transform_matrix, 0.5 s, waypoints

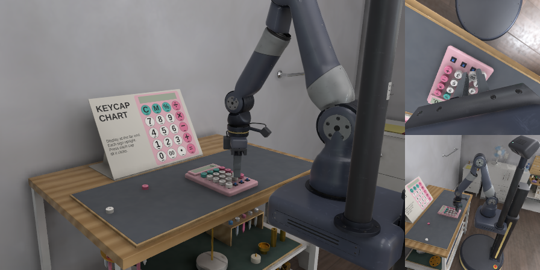R 369 47 72, 0 0 -100, -72 70 0, 20. Base. Camera -334 840 474, 71 -65 -26, -67 -74 1
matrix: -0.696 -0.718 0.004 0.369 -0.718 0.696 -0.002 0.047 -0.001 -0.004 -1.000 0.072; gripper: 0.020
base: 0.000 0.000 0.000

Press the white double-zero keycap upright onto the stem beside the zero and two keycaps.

matrix: -0.706 -0.708 0.001 0.368 -0.708 0.707 0.003 0.049 -0.003 0.001 -1.000 0.069; gripper: 0.000
